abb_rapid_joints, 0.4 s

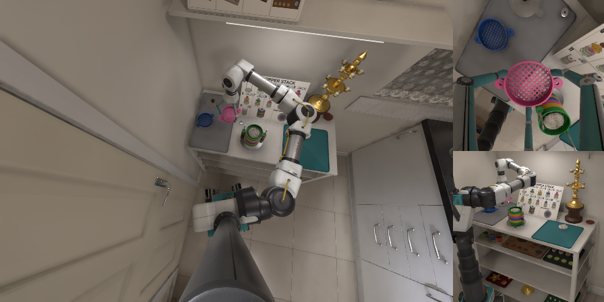R joints 95 36 -84 82 -89 97 -32, 584 -126 184, 1 1 -100, -21 -98 -1, 104, tips 0 -57 199, 51 30 199, -51 30 199. Torso joints 377. Base. Camera 52 -15 1014, 33 -5 -94, -17 -99 0
MoveAbsJ [94.8,35.9,-84.4,81.7,-88.6,97.2,-32.1], vmax, fine, tool0;
g_MoveTo 104.5;
Set_thumb [0.0,-57.3,198.9];
Set_index [51.3,29.8,199.5];
Set_middle [-51.1,30.1,199.4];
Set_torso [376.9];
Set_base [0.0,0.0,0.0];

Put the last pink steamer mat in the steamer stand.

MoveAbsJ [98.3,47.1,-82.1,93.2,-84.6,102.8,-12.5], vmax, fine, tool0;
g_MoveTo 89.5;
Set_thumb [0.0,-32.6,197.2];
Set_index [18.8,10.9,195.6];
Set_middle [-17.8,10.2,195.3];
Set_base [-0.1,-0.1,0.0];
